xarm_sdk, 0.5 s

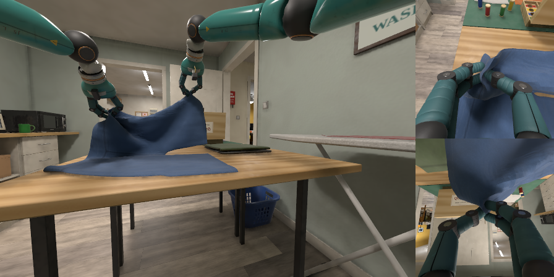R 802 -139 279, 77 -1 -64, 1 100 0, 0, tips 0 -6 143, 12 7 145, -12 6 144. L 805 170 172, 77 -1 -64, 0 -100 1, 0, tips 0 6 142, 12 -8 144, -12 -9 145. Base. Camera 175 -28 110, 95 -30 -6, -30 -95 0
right.set_servo_cartesian([801.8, -139.0, 278.5, -179.7, 50.0, 179.8])
right.set_gripper_position(0)
right.move_thumb(0.0, -6.0, 142.6)
right.move_index(11.5, 7.1, 144.8)
right.move_middle(-11.5, 5.5, 143.9)
left.set_servo_cartesian([805.5, 169.6, 172.2, 178.9, -50.4, 0.6])
left.set_gripper_position(0)
left.move_thumb(0.0, 6.3, 141.8)
left.move_index(11.5, -7.8, 144.2)
left.move_middle(-11.5, -8.6, 144.5)
base.move(0.0, 0.0, 0.0)

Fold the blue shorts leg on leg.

right.set_servo_cartesian([756.6, -138.6, 273.8, -180.0, 51.2, 179.6])
right.move_thumb(0.0, 14.6, 130.2)
right.move_index(11.5, -10.7, 136.2)
right.move_middle(-11.5, -9.7, 136.0)
left.set_servo_cartesian([780.6, 170.6, 170.7, 178.9, -52.8, 0.6])
left.move_thumb(0.0, -13.6, 129.9)
left.move_index(11.5, 8.8, 136.1)
left.move_middle(-11.5, 9.1, 135.6)
base.move(-0.1, 0.0, 0.0)
